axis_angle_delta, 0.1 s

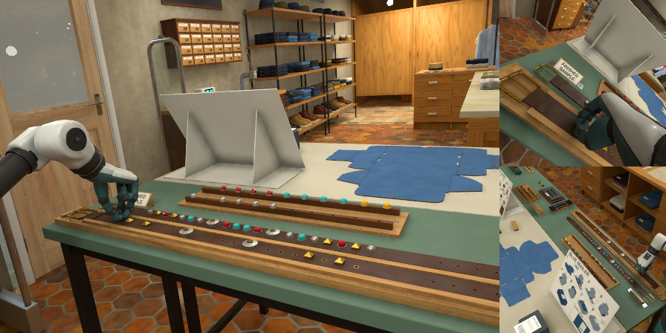R 397 -282 38, 0 0 -100, 100 6 0, 5, tips 16 36 124, 24 55 126, 7 56 125, -10 42 58, -22 41 53. Base. Camera -116 -975 343, 81 52 -27, 52 -85 -10

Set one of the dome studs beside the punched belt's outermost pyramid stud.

position: 0.1 0.0 -0.3; gripper: 0.0; thumb: 0.1 0.6 -0.2; index: -0.1 -0.3 -0.1; middle: 0.0 -0.4 -0.1; ring: 0.0 0.0 0.0; little: 0.0 0.0 0.0
base: 0.0 0.0 0.0
